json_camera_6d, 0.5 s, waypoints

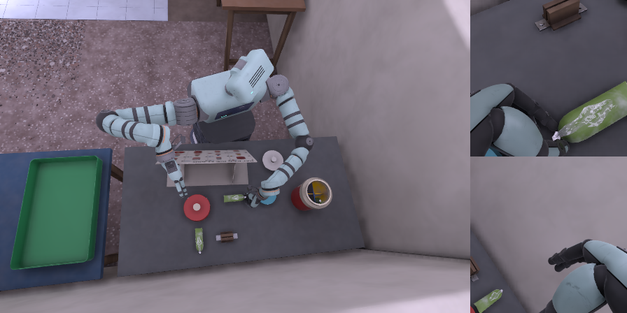R -204 103 855, 4 61 79, 39 72 -57, 81, tips 13 -10 103, 18 89 104, 3 90 105. L 54 211 1159, -54 -13 83, -4 -98 -18, 7, tips 13 -25 105, 13 -53 106, 5 -36 63. Base. Camera 1172, 10 -32 -94
{"right": {"position": [-0.204, 0.103, 0.855], "rotation": [0.919, -0.334, 0.209, 0.392, 0.722, -0.570], "gripper": 0.081, "thumb": [0.013, -0.010, 0.103], "index": [0.018, 0.089, 0.104], "middle": [0.003, 0.090, 0.105]}, "left": {"position": [0.054, 0.211, 1.159], "rotation": [-0.840, 0.133, -0.526, -0.040, -0.982, -0.184], "gripper": 0.007, "thumb": [0.013, -0.025, 0.105], "index": [0.013, -0.053, 0.106], "middle": [0.005, -0.036, 0.063]}, "base": [0.000, 0.000, 0.000]}

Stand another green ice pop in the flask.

{"right": {"position": [-0.204, 0.104, 0.855], "rotation": [0.919, -0.334, 0.209, 0.392, 0.722, -0.570], "gripper": 0.081, "thumb": [0.013, -0.010, 0.103], "index": [0.018, 0.089, 0.104], "middle": [0.003, 0.090, 0.105]}, "left": {"position": [0.053, 0.212, 1.162], "rotation": [-0.840, 0.133, -0.525, -0.041, -0.982, -0.183], "gripper": 0.000, "thumb": [0.013, -0.031, 0.105], "index": [0.014, -0.047, 0.105], "middle": [0.005, -0.036, 0.063]}, "base": [0.000, 0.000, 0.000]}
